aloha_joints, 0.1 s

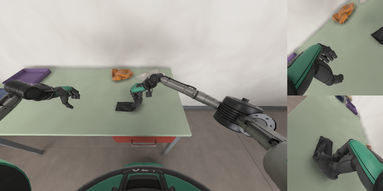R joints 60 22 -72 75 82 -50 -34, 512 49 893, 2 8 -100, 25 96 8, 2, tips 16 35 126, 22 53 126, 4 52 127, -13 48 122, -28 49 109. L joints -14 59 16 120 51 -67 20, 428 385 968, -1 0 -100, -100 0 1, 52, tips 15 -13 124, 21 -80 125, 4 -81 125, -13 -81 121, -28 -83 110. Torso joints 335. Base. Head 0 46. Camera 99 0 1390, 67 0 -75, 0 -100 0
[-0.246, 1.035, 0.273, 2.091, 0.885, -1.166, 0.341, 0.55, 0.015, -0.013, 0.124, 0.021, -0.080, 0.125, 0.004, -0.081, 0.125, -0.013, -0.081, 0.121, -0.028, -0.083, 0.110, 1.048, 0.377, -1.260, 1.311, 1.431, -0.873, -0.599, 0.03, 0.016, 0.035, 0.126, 0.022, 0.053, 0.126, 0.004, 0.052, 0.127, -0.013, 0.048, 0.122, -0.028, 0.049, 0.109, 0.335, 0.000, 0.000, 0.000, -0.001, 0.799]

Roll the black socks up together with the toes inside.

[-0.246, 1.034, 0.273, 2.091, 0.886, -1.166, 0.341, 0.55, 0.015, -0.012, 0.124, 0.021, -0.080, 0.125, 0.004, -0.081, 0.125, -0.013, -0.081, 0.122, -0.028, -0.083, 0.110, 1.079, 0.316, -1.276, 1.250, 1.432, -0.923, -0.621, 0.00, 0.022, 0.084, 0.097, 0.018, 0.025, 0.112, 0.005, 0.036, 0.118, -0.013, 0.047, 0.122, -0.028, 0.049, 0.109, 0.335, 0.000, 0.000, 0.000, 0.000, 0.799]
